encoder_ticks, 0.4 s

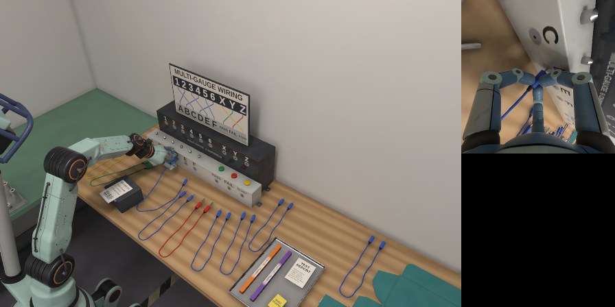R joints -14 11 97 -49 27 106, 642 70 46, 65 -16 -75, 38 -78 50, 10, tips 0 -14 132, 9 5 130, -12 7 132. Torso joints 19. Base. Camera -168 -976 1186, 58 50 -65, 64 -77 -3
1889,2174,3155,1491,2360,3256,10,0,-14,132,9,5,130,-12,7,132,19,0,0,2048

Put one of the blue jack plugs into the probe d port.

1884,2166,3209,1245,2310,3509,0,0,-4,125,7,4,130,-1,-6,120,19,0,0,2048
